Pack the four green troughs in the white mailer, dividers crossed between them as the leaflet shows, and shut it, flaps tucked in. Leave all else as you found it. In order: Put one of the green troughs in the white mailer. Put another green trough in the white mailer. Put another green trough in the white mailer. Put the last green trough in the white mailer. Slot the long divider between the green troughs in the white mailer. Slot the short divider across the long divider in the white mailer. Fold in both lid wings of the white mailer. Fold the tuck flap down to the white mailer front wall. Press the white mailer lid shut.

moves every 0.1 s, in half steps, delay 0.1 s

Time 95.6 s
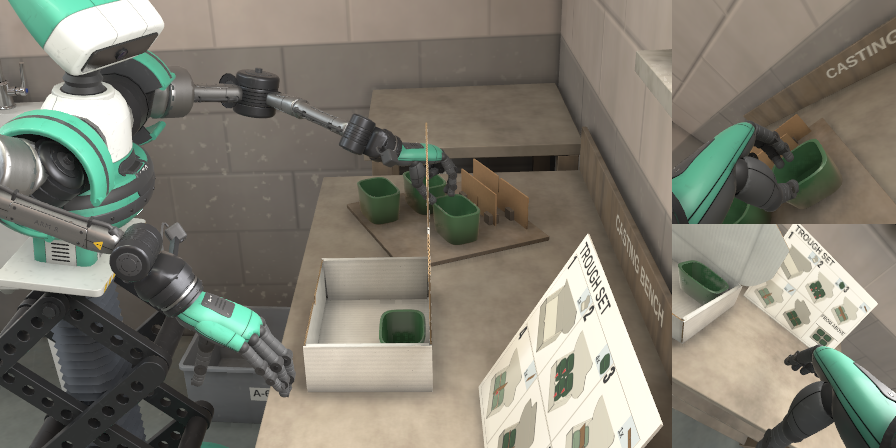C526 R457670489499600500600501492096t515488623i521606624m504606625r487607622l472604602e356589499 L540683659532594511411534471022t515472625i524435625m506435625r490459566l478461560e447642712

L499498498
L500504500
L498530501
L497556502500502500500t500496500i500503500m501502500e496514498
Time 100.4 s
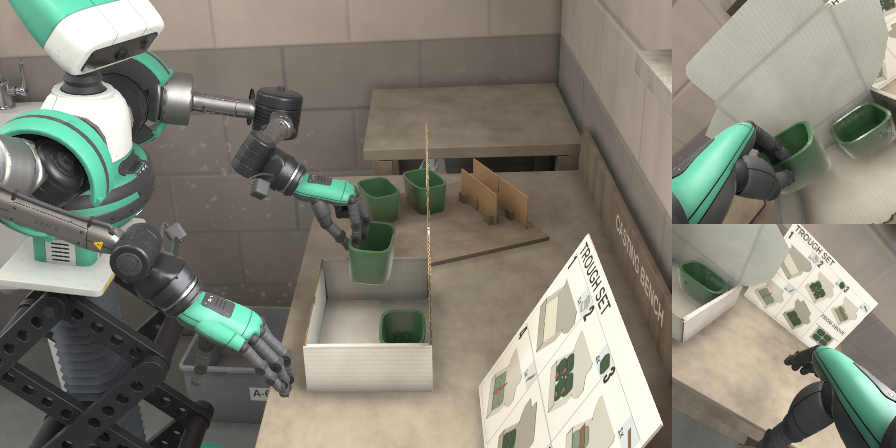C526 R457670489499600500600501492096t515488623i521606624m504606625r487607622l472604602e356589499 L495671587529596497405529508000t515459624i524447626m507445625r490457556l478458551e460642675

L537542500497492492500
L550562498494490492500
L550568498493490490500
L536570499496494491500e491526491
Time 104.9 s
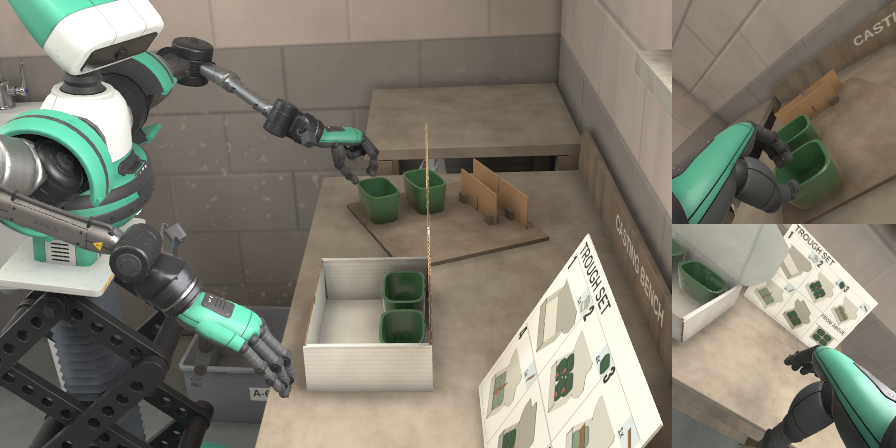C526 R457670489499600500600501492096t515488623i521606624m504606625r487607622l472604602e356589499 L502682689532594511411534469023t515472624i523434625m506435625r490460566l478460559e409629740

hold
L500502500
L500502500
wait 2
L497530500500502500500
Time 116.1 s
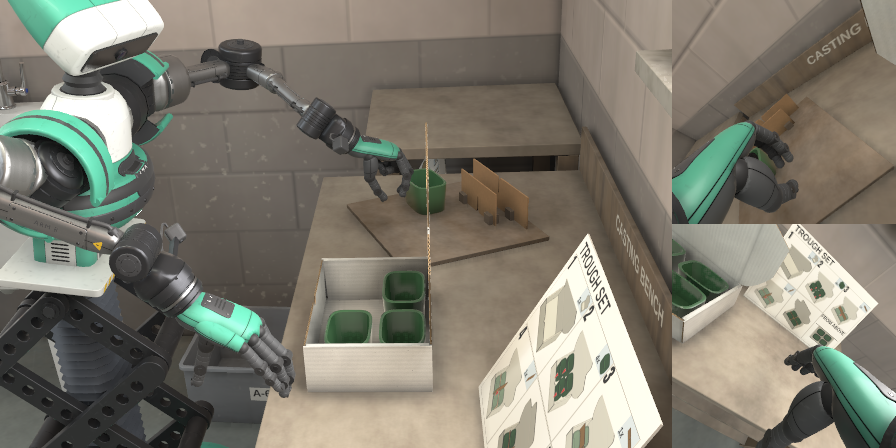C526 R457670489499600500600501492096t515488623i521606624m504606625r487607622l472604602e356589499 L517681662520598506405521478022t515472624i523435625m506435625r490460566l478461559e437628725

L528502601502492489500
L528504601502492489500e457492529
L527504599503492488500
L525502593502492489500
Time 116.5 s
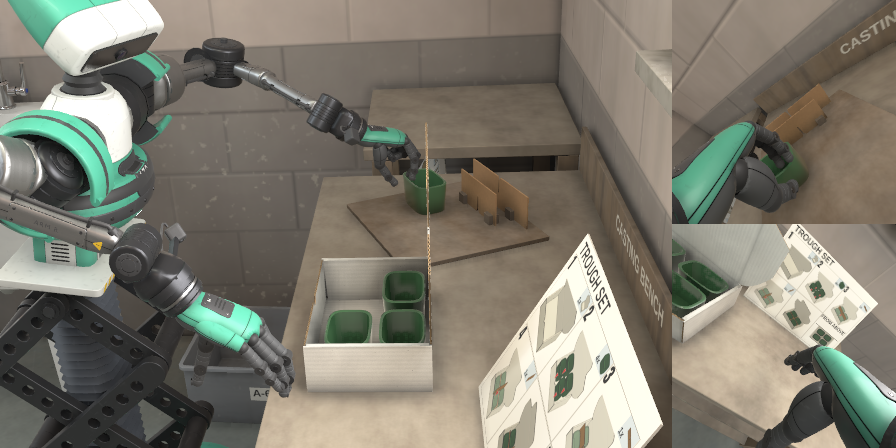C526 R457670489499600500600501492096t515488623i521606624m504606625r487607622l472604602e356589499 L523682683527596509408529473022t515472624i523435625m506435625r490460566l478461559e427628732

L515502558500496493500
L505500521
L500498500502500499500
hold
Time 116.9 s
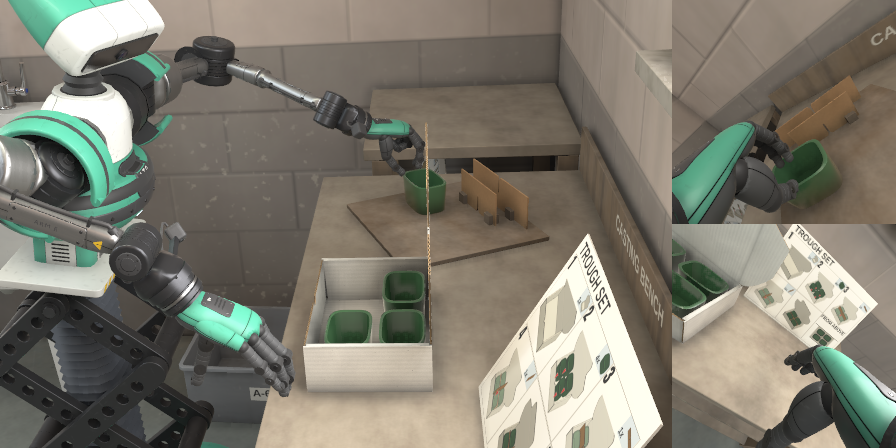C526 R457670489499600500600501492096t515488623i521606624m504606625r487607622l472604602e356589499 L527682697532594510411534471022t515472624i523435625m506435625r490460566l478461559e422628735

L499500498
hold
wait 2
L500502500
hold
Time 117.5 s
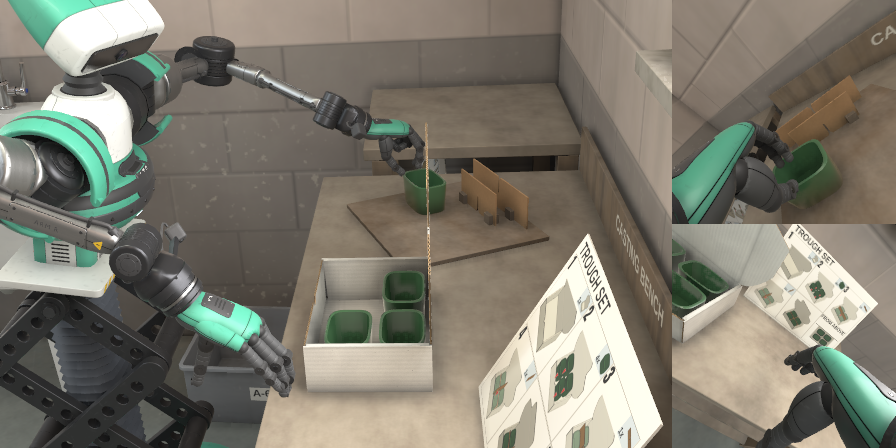C526 R457670489499600500600501492096t515488623i521606624m504606625r487607622l472604602e356589499 L527682697532594511411534471022t515472624i523435625m506435625r490460566l478461559e422628735

hold
hold
L498530501
L500558503t500498500i500503500m500502500
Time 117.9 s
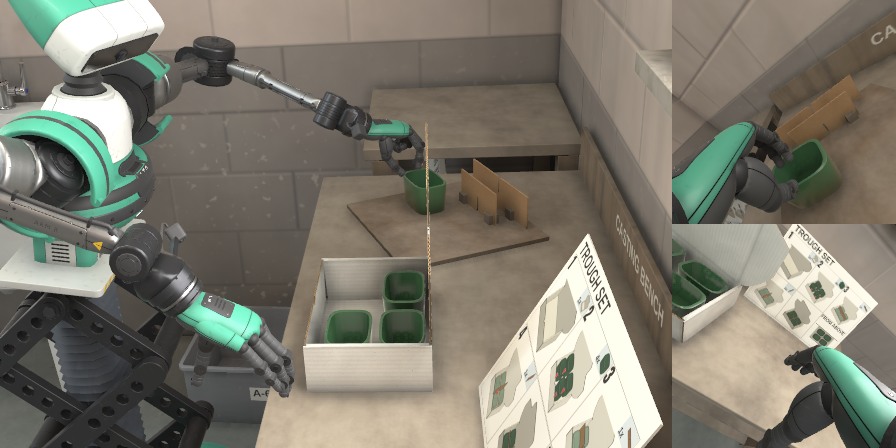C526 R457670489499600500600501492096t515488623i521606624m504606625r487607622l472604602e356589499 L527683697533594511411534471022t515472624i523435625m506435625r490460566l478461559e422628735

L500554503t500495500i500505500m500504500
L501532502i500505500m500504500
L500520500t500496500i500505500m500504500
L500514500t500496500i500505500m500504500
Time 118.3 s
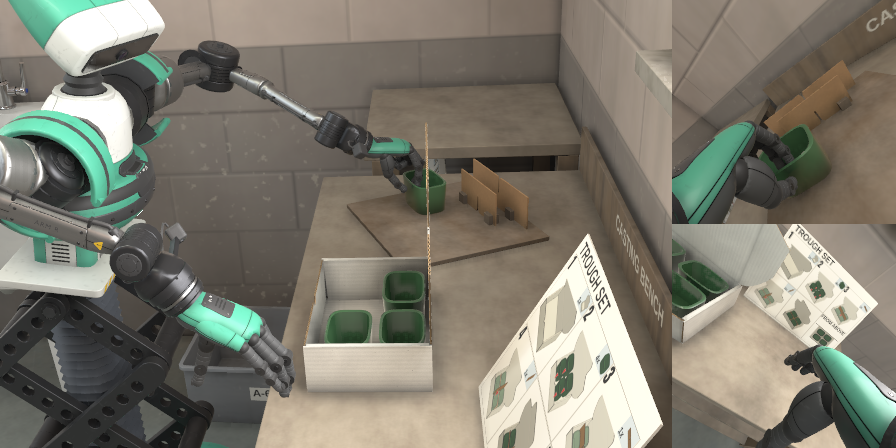C526 R457670489499600500600501492096t515488623i521606624m504606625r487607622l472604602e356589499 L527693697532594511411534471013t515468624i523440625m506439625r490460566l478461559e423631734

L498508501t500496500i500505500m500504500
Lt500496500i500506500m500505500
L500500500t500496500i500506500m500505500
Lt500496500i500501499m500505500
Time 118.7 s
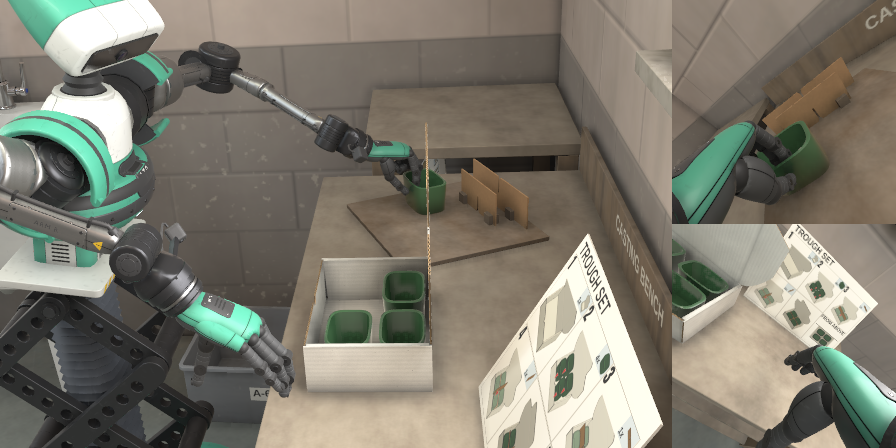C526 R457670489499600500600501492096t515488623i521606624m504606625r487607622l472604602e356589499 L527695697532594511411534471004t515463624i524445626m506444625r490460566l478461559e424632734

Lt500499500i499503499m500501500
Lt502484494i497511496m499507496r500500498l501500499
Lt504470485i496519492m499514491r500500497l501500497
Lt506461476i494524488m498519487
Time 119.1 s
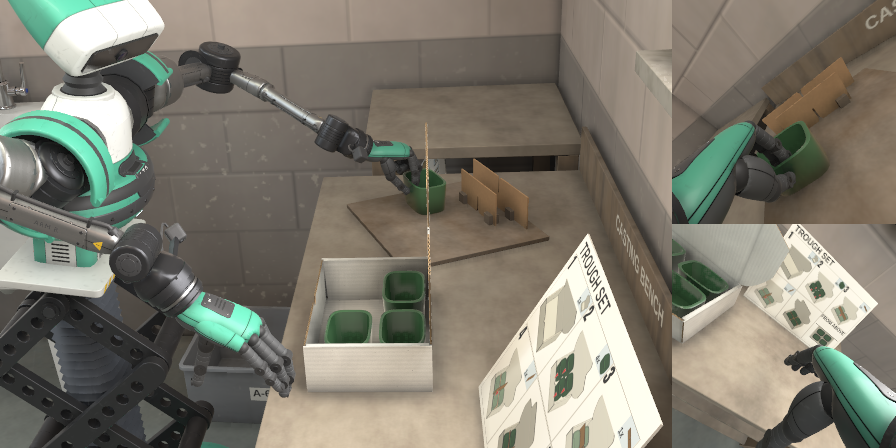C526 R457670489499600500600501492096t515488623i521606624m504606625r487607622l472604602e356589499 L527695697532594511411534471000t515461624i524446626m506446625r490460565l479461559e424632734

Lt506463477m498519488r500500497l501500497
Lt506463478i495524488m496519488r500500497
Ll501499498
Lr500500497l500500498
hold
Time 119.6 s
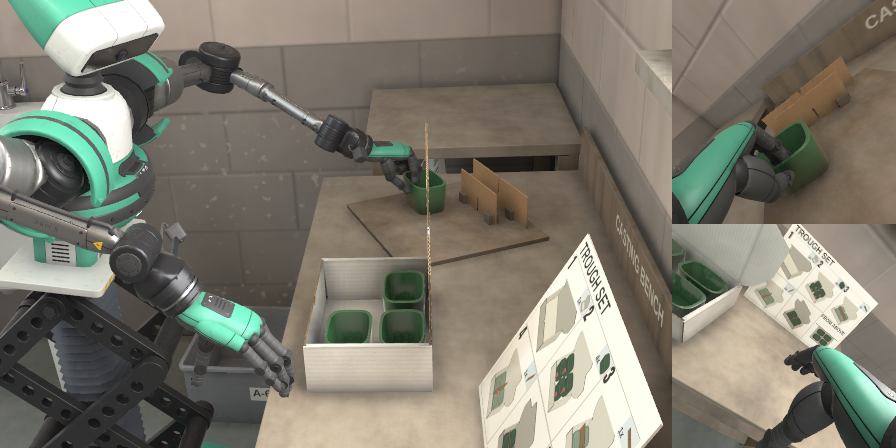C526 R457670489499600500600501492096t515488623i521606624m504606625r487607622l472604602e356589499 L527695697532594511411534471000t515460623i524447626m507446625r490460560l479460554e424632734

L500496500r500499497l500500498
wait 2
L499470498r500499498l500499499
L499440498
L500412500
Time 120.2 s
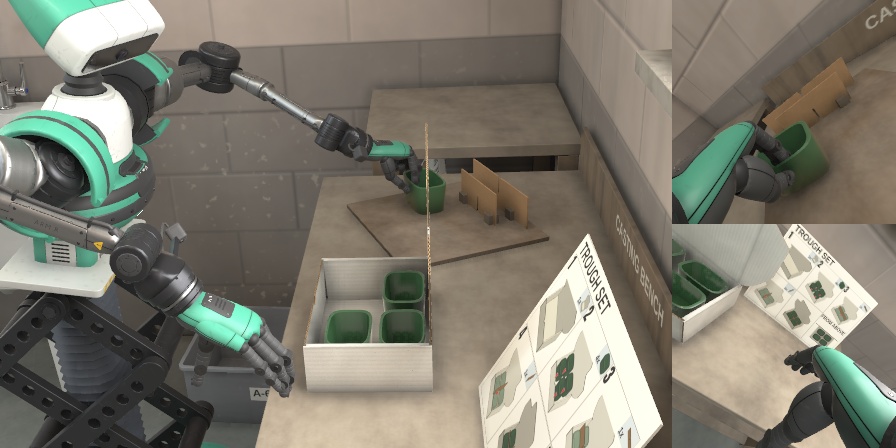C526 R457670489499600500600501492096t515488623i521606624m504606625r487607622l472604602e356589499 L527693697532594511411534471000t515460623i523447626m507446625r490459557l479460552e423631734

L498400497m497520488r499499499l500499499e486474508
L491412474500504500500e495474504
L481438450500506500500
L472470424500508503500
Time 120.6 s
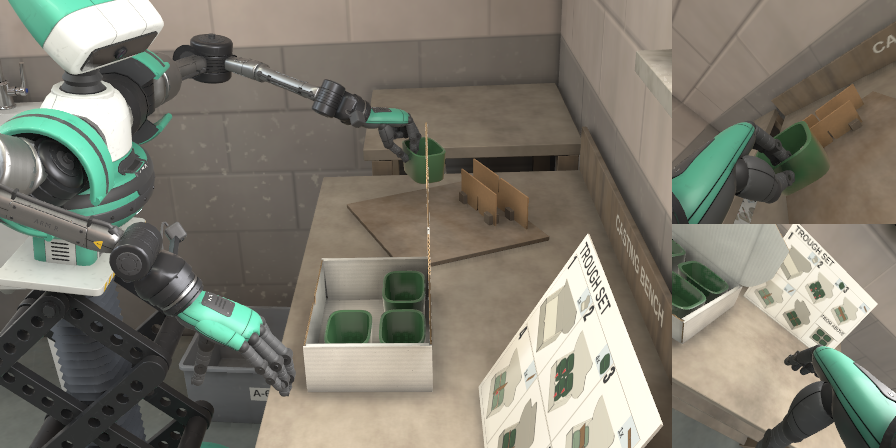C526 R457670489499600500600501492096t515488623i521606624m504606625r487607622l472604602e356589499 L526674695533594510410534472000t515460623i523447626m507446625r490458556l478458551e421626735

L468486405500510503500
L463498394500512503500
L463500394500512503500
L463498394500510503500e550500467
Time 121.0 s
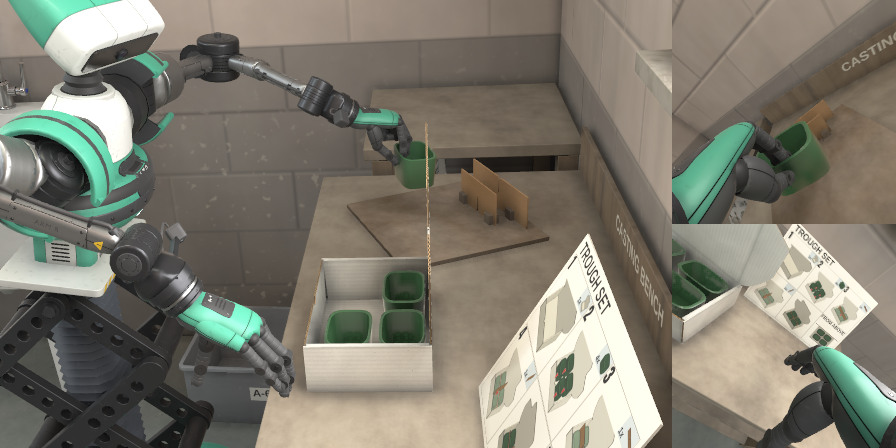C526 R457670489499600500600501492096t515488623i521606624m504606625r487607622l472604602e356589499 L519671676531595508408532478000t515460623i523447626m507446625r489458556l478458551e427626732

L463496394500510503500e552496463
L463496394501512502500e554498456
L462500396500512503500e555500450
L462500396500512503500e557502442
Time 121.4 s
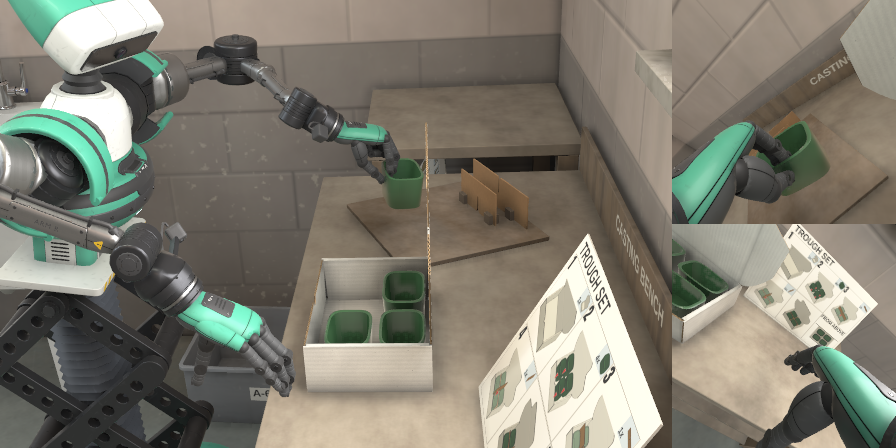C526 R457670489499600500600501492096t515488623i521606624m504606625r487607622l472604602e356589499 L511670652530595505406530486000t515460623i523447626m507446625r489458556l478458551e438626724

L464498395500512503500e556502437
L463496394500512503500e554502431
L461498395498510501500e551502427
L462498396498510501500e546502420
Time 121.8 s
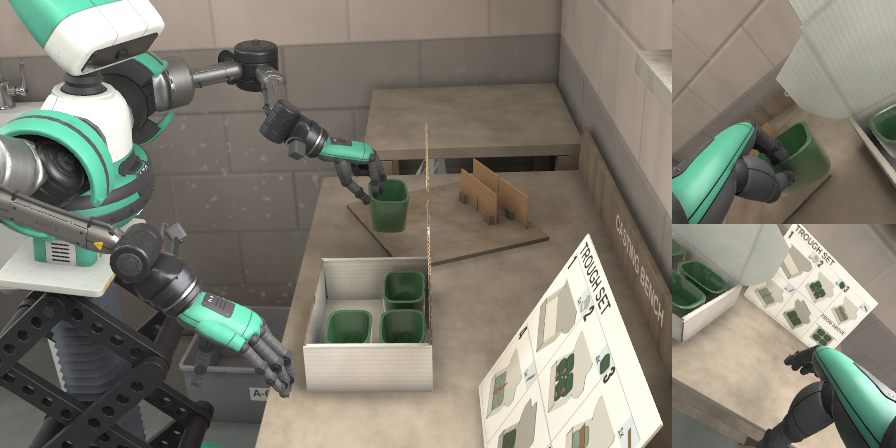C526 R457670489499600500600501492096t515488623i521606624m504606625r487607622l472604602e356589499 L503671629528596503404528494000t515460623i523447626m507446625r489458556l478458551e450627711

L462498396500512503500e541504416
L464496395500512503500e536504413
L463498394500512503500e530504409
L461498395498512501500e523504405
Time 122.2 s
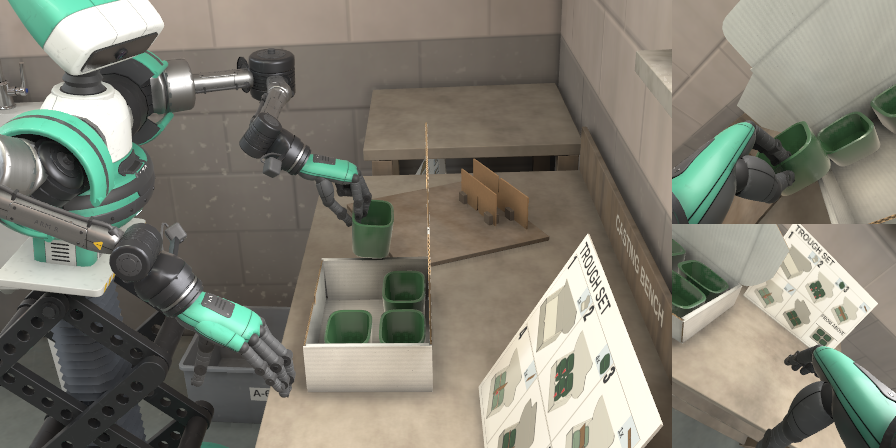C526 R457670489499600500600501492096t515488623i521606624m504606625r487607622l472604602e356589499 L495671606526597500403526502000t515460623i523447626m507446625r489458556l478458551e459627693

L464498403498510501500e516502412
L477496440498506501500i494522489m498520487r500499500
hold
L500496503499502498500
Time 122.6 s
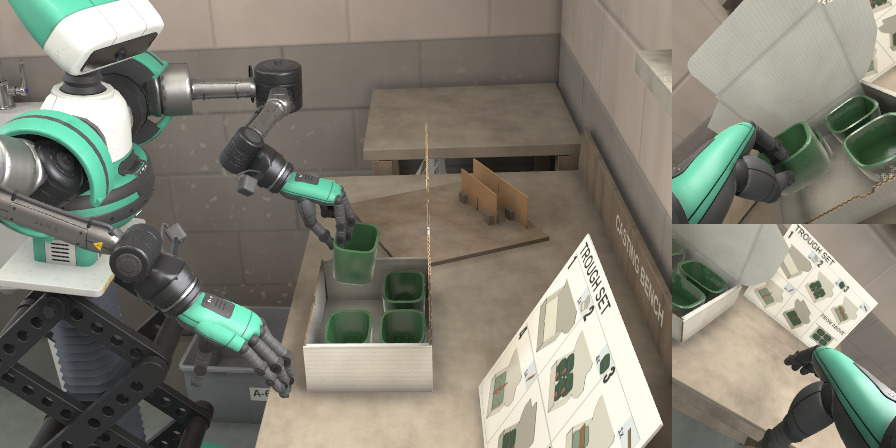C526 R457671489499600500600501492096t515488623i521606624m504606625r487607622l472604602e356589499 L488671587524597498403524508000t515460623i524447626m507446625r490458556l478458551e462628675

hold
L500504500499500498500
L497536500498492501500
L497568502495488504500
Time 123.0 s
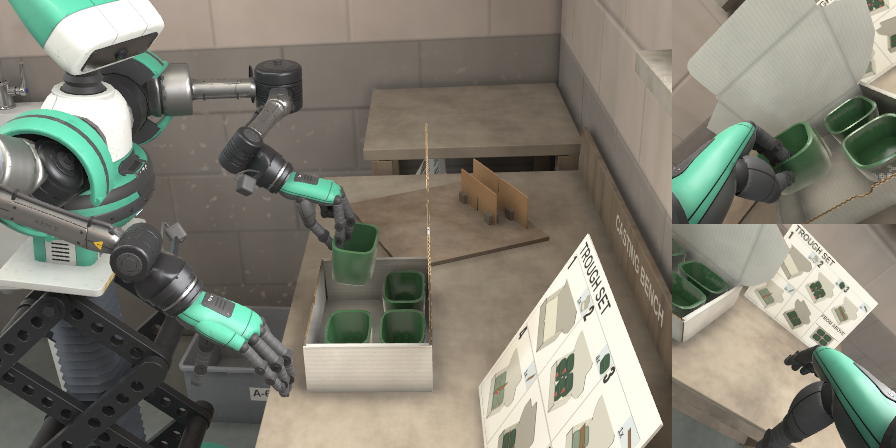C526 R457670489499600500600501492096t515488623i521606624m504606625r487607622l472604602e356589499 L488671587524597498403524508000t515460623i525448626m506446625r490457556l478458551e462628675

L500578503495490504500e495538494
L501568502498496504500e496528495
L500554500500500507500e496522498
L498542501501502512500e497518502
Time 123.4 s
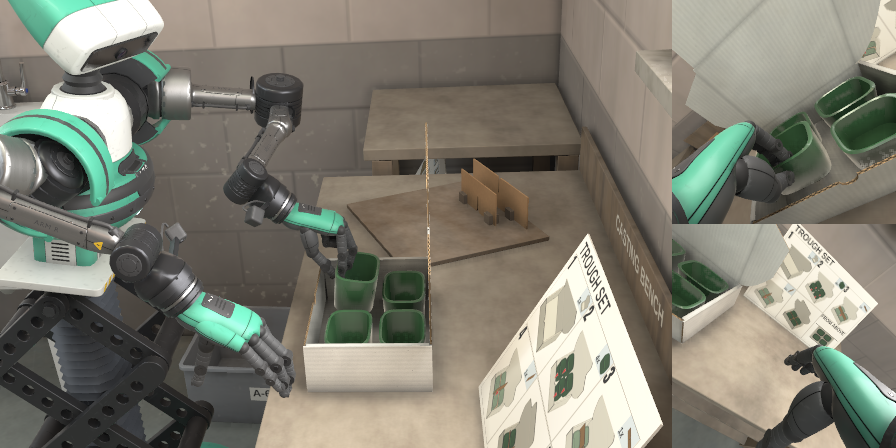C526 R457670489499600500600501492096t515488623i521606624m504606625r487607622l472604602e356589499 L488687587521598497402521502000t515460623i525448626m506446625r490457556l478458551e462636674

L500526500500502520500e497510507
L501514502501504529500
L503506500501504532500
L501508502502504533500
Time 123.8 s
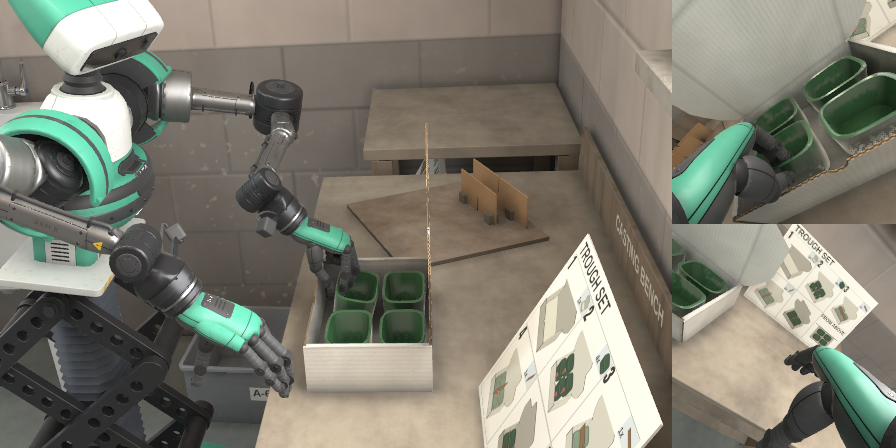C526 R457670489499600500600501492096t515488623i521606624m504606625r487607622l472604602e356589499 L488694587506600498400506504000t515460623i525448626m505446625r490457556l478458551e461639675

L501510502502504533500
L502510499499504530500
L502506499498504518500t508460477i493519491m499517490
L500502500500502507500
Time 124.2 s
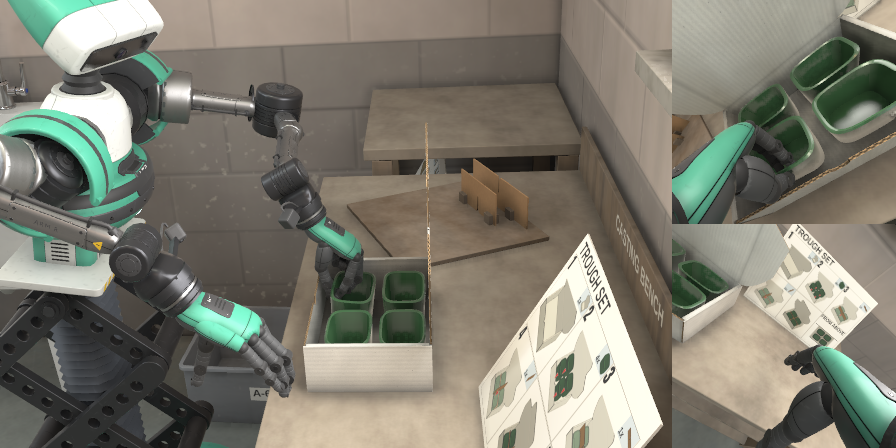C526 R457670489499600500600501492096t515488623i521606624m504606625r487607622l472604602e356589499 L487696587482598499402483506000t514462624i525450625m505448623r490457556l478458551e461640675

hold
hold
L500502500t505468484i495514493m499512493
L503502500t501488496i498505498m499504498
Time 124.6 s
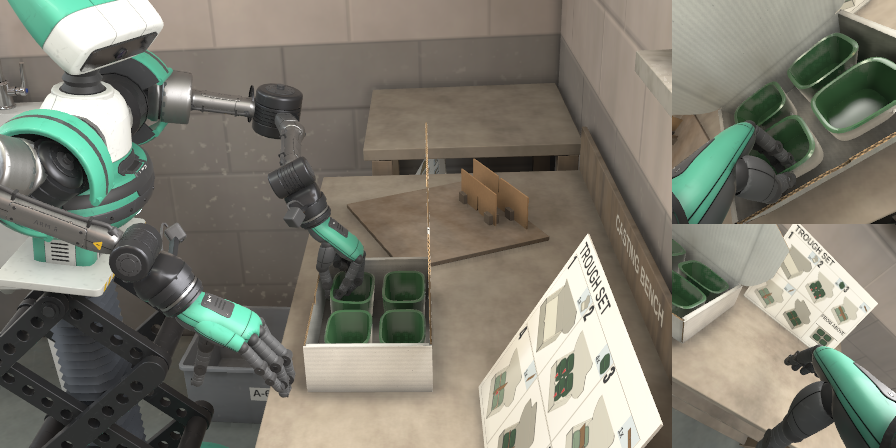C526 R457670489499600500600501492096t515488623i521606624m504606625r487607622l472604602e356589499 L487696587480598499402480507000t515463624i525450625m506449623r490457556l478458551e461640675

L504502499t499500500i499499500m501500500
L503494498t499500499i499498500m503498500
L502460499t500500499i500497500m501497500e504476499
L501424502t500498499i499499500m501499500e508460501
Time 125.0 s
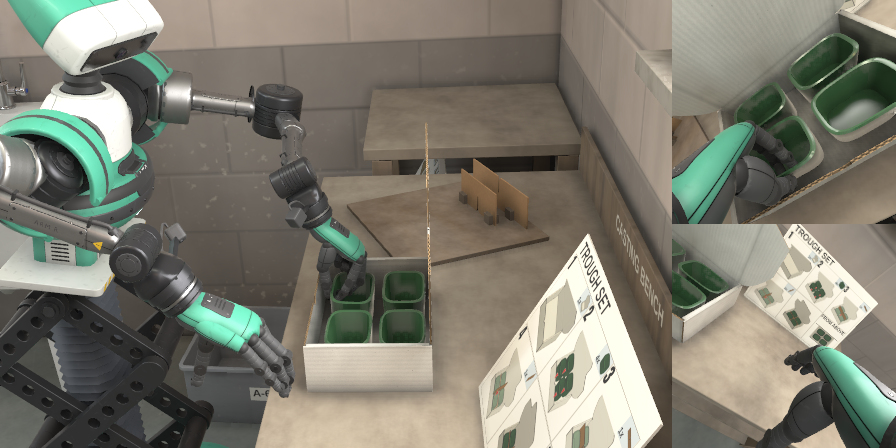C526 R457670489499600500600501492096t515488623i521606624m504606625r487607622l472604602e356589499 L488695587479598499402479507003t515466625i526449625m506447623r490457556l478458551e461640675

L505410506t500501500i499497500m501497500e507460503
L508418514t500507500i500489500m501490501r500500503l500501501e504464509
L524442544502496496500t500507500i500487500m500489501r500501504l501502505
L539470575503492493500i499490500m500492501r500502507l500501504
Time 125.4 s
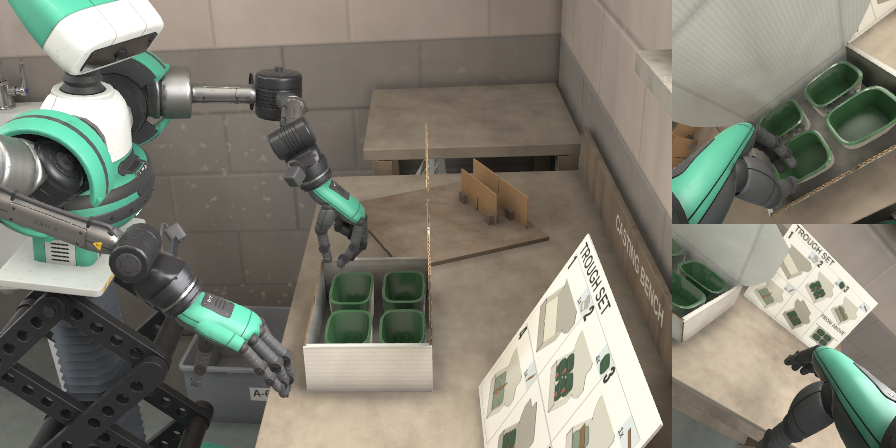C526 R457670489499600500600501492096t515488623i521606624m504606625r487607622l472604602e356589499 L489678590480598499402480507013t515469624i525442625m507440624r490457558l478459552e462632676

L550482593501490492500t500501500m500497501r500501504l501502504
L553486597502492489500m500499501r500500503l501502503
L553488597502492489500r500500502l501501503e478488572
L552490596503490490500r500500502e475488568
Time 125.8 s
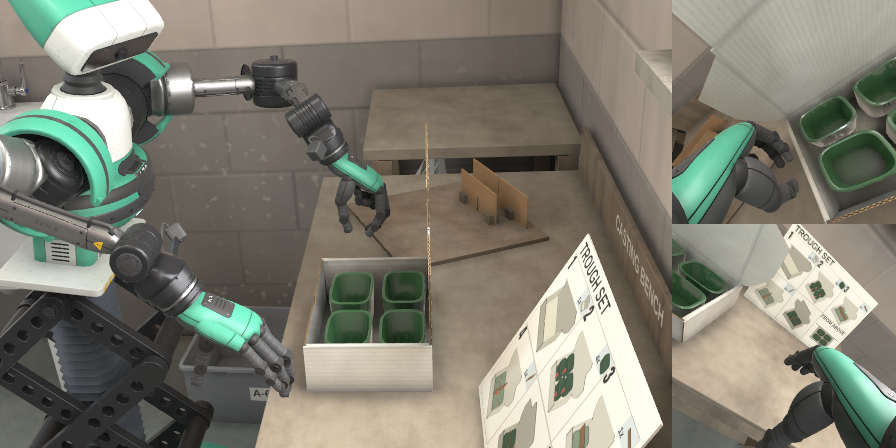C526 R457670489499600500600501492096t515488623i521606624m504606625r487607622l472604602e356589499 L500674610488599499401488500022t515472624i524435625m507435625r490459563l479462557e459630691

L553488597503490490500e473492562
L555488596503492490500r500501501l500500501e471494558
L555492593503492490500e472496550
L558492591502490489500r500501501e473496544
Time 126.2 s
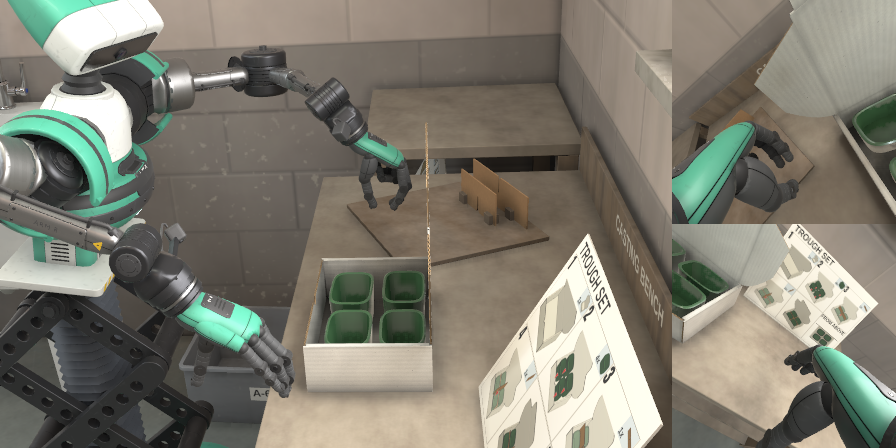C526 R457670489499600500600501492096t515488623i521606624m504606625r487607622l472604602e356589499 L512671631494600500400494493022t515472624i524435625m507435625r490459565l479462559e453628705

L561498584502490489500
L563502578503492490500
L569506571503492490500
L572508569500492490500
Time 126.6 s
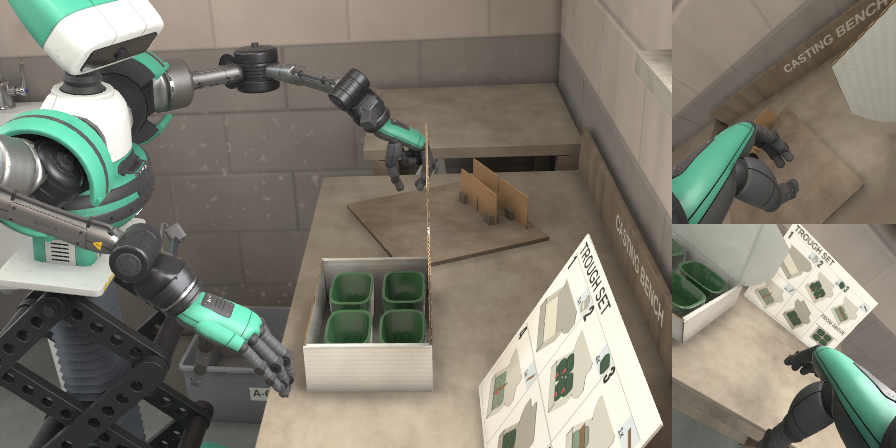C526 R457670489499600500600501492096t515488623i521606624m504606625r487607622l472604602e356589499 L526671649502600501401502486022t515472624i524434625m507435625r490460566l478462559e449628712

L572512566500492490500
L574512565503492490500
L576512564503492490500e507500490
L574512562502490489500e509500486
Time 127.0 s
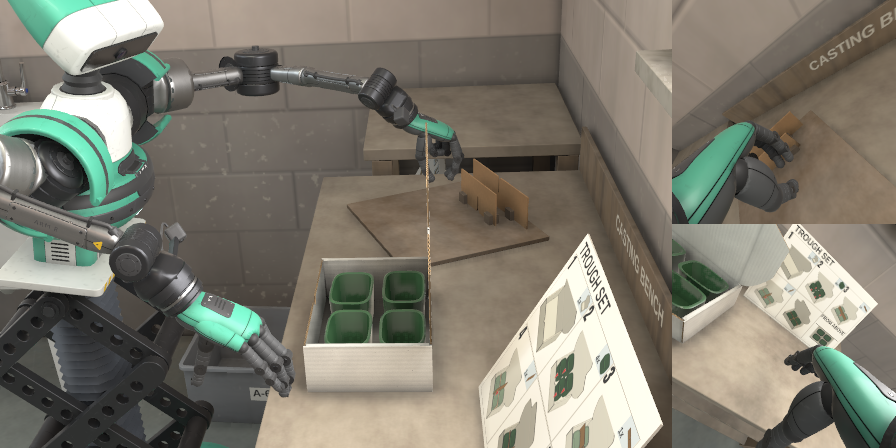C526 R457670489499600500600501492096t515488623i521606624m504606625r487607622l472604602e356589499 L543674663508600503402508481022t515472624i524434625m507435625r490460566l478462559e448630712

L573512563502490489500e512506482
L574512562502492489500e514510475
L576512564502492489500e517508468
L574512562502492489500e522506459
